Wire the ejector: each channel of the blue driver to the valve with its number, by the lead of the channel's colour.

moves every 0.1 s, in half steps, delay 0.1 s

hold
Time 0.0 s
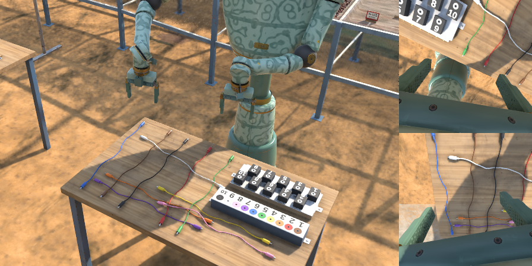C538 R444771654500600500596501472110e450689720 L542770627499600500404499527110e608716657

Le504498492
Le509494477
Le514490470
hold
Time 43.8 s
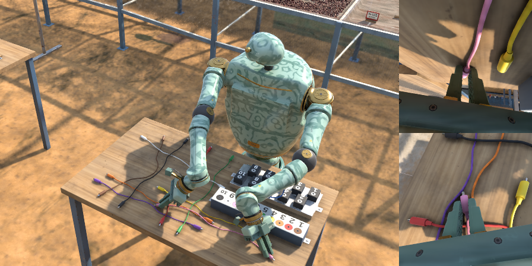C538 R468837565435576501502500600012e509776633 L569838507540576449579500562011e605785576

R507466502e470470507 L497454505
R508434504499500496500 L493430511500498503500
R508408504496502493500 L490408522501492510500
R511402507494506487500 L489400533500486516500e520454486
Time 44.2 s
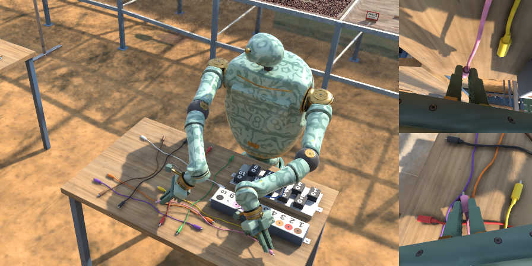C538 R469830565436577501502500600012e502769634 L568829507539577449579501562011e607782575

R514400507490510479500 L485396544501480523500
R514402507488514473500 L479398556500474531500
R518408506486516468500 L473402570499468540500
R522414505484518462500 L466410578499462545500
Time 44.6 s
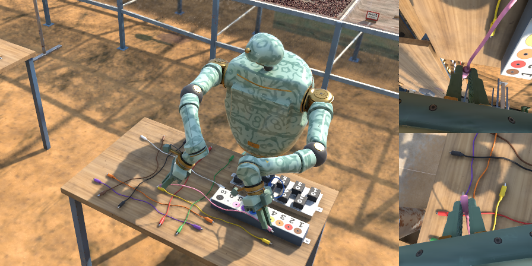C538 R471809566448585499509507599012e495753638 L564806517532583454568514572011e612772572

R525422502480520457500 L460418583501456551500
R528428500479520453500 L452424589501454557500
R530436496477522451500 L448432591500452560500
R532444491476522450500 L448442588500450560500
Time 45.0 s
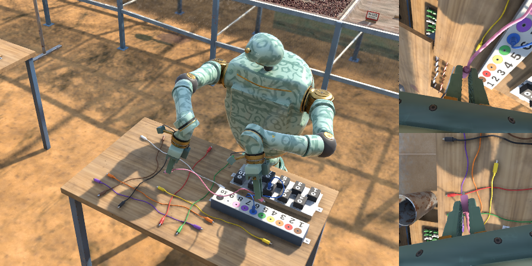C538 R477791566477597491527515595012e490744643 L556788535511591460534535587011e618758571

R531460490476522450500 L447458583500450562500
R529474488476522450500 L447474581500452562500
R527478485478524448500 L450482578500450562500
R524478482478524448500 L452482574500450562500
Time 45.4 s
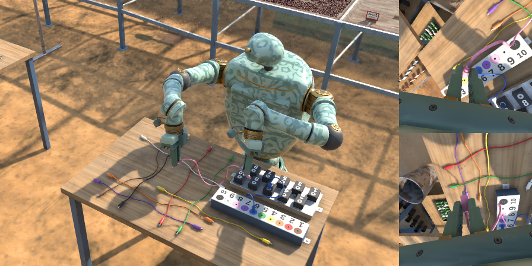C538 R484782564511596474549518585012e481744649 L545778553484589458483539590011e622752571

R521476482476522450500 L457480567499454561500
R516474484477520454500 L465480561499458555500
R509478489482516466500 L475484545499468543500
R505484493489510478500 L485488528499480527500
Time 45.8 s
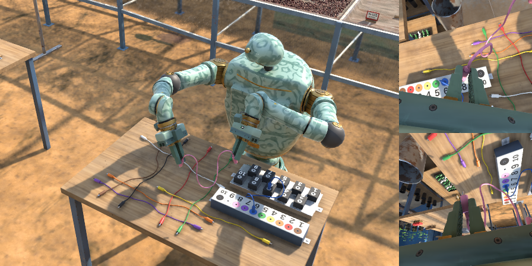C538 R488777560538581455568509573012e472752654 L536774567464577448438522576011e622749572

R505492496494504490500 L494494515502490514500
L500498506
R501500502500500500500
hold
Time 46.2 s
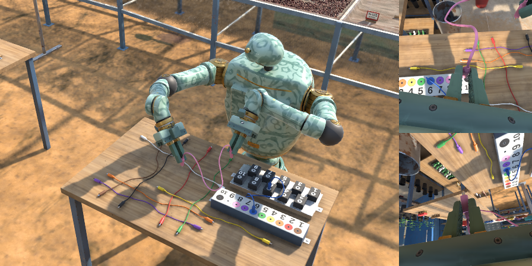C538 R489775559543574448572506569012e470755656 L534773571459572445429513569011e621747572

hold
hold
L500498500
L500496500
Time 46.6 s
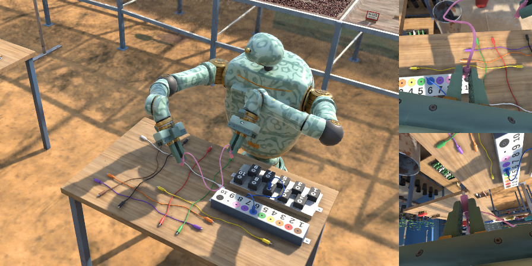C538 R488775559543574449572505569012e470755656 L534773571459573445429513569011e621747572

hold
hold
hold
B498498504
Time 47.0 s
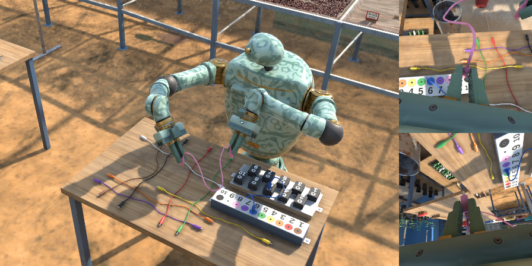C538 R489775559543574449572506569012e470755656 L534772571459573445429513569011e621747572

B492492516
B483483533
R502496506 B476475548
B471469560
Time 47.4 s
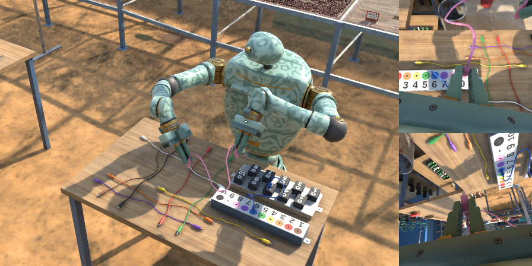C538 R497775558547574452567505574012e471755655 L541773574463573442424512564011e626747579

B468466565
B468466565
B471469560
B476474550
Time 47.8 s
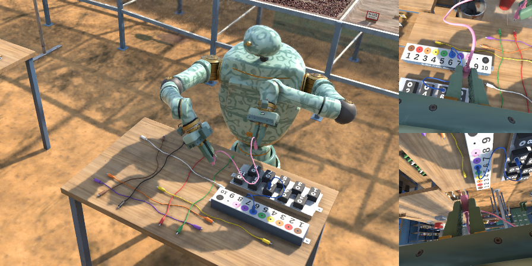C538 R519775562555574462552506585012e475755652 L560772586475572436413513549011e642747606

B482482535
B490491518
hold
hold
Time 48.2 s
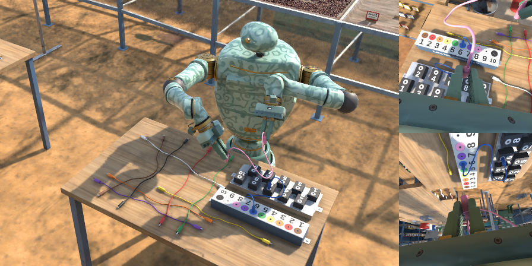C538 R529774566558574467544506590012e478755650 L567772593481572434409513540011e649747624

hold
hold
L500498506
R503502500500502494500 L496506508497494505500
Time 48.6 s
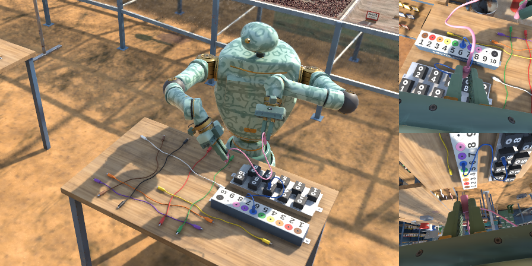C538 R529775565558574467544506590012e478755650 L567772592480573434409513541011e649747623

R504512499498506488500 L492518512495488512500
R504532499497508484500 L487542519493486516500
R506554500499508483500 L485566520491484518500
R506578500500504487500 L492588515493488514500
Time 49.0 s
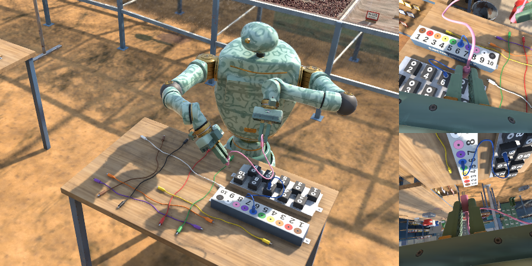C538 R530780565563568463548502588012e475760651 L565779595480568429405505532011e648749623

R503596500499502493500 L496602508496494508500
R504598499499502496500 L498602504
R507594496 L498596501498498501500
R518580490 L496578493
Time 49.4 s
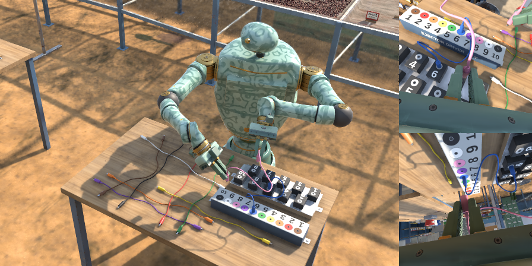C538 R531800564566565462550500587012e472774653 L564801596480565427404501527011e646762621

R530562486 L494560484
R537544482 L495542478
R539534481 L495530478
R530522483499502498500 L496518483
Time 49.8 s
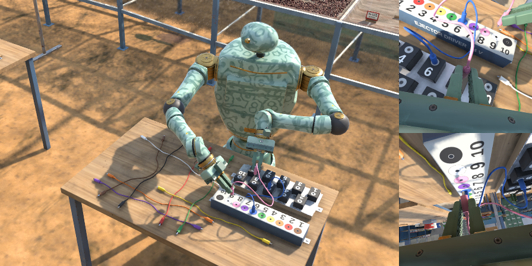C538 R538814561566565462550500587012e478781651 L563813592480565426404501526011e645772621

R521514488 L497512487
hold
R503500500 L500500500498500501500
hold
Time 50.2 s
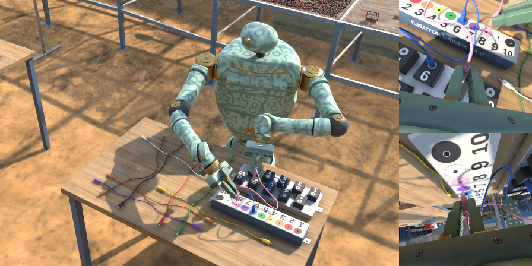C538 R541816558566564461551500586012e483783649 L562816590480564426404500526011e644774621

R501498502
R501500502
R502508499501500504500 L501504502
R503516497504500507500 L501510502
R502516499502500506500 L503514500
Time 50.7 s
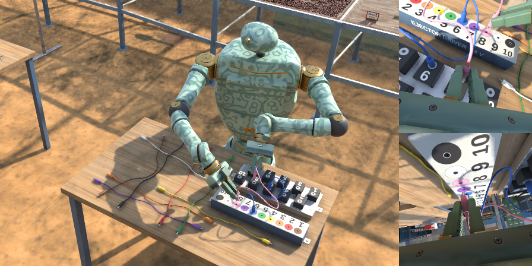C538 R542817558565565461551500586012e484782648 L562816590480564426404500526011e645775621

R501514502 L500514500
R498516501 L498516501
R498518501 L500518503
R501520502 L501520502
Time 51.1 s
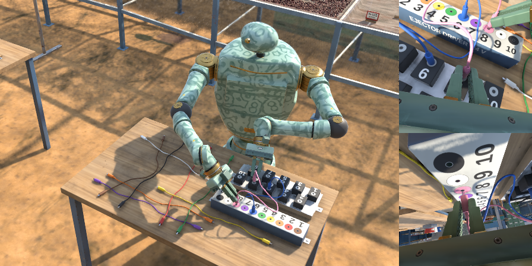C538 R542821558564567462551501586012e486783648 L562820590480564426403500526011e645777621

R501526502 L501526502
R501528502 L500526500
R500530500 L500526500
R500528500 L500524500
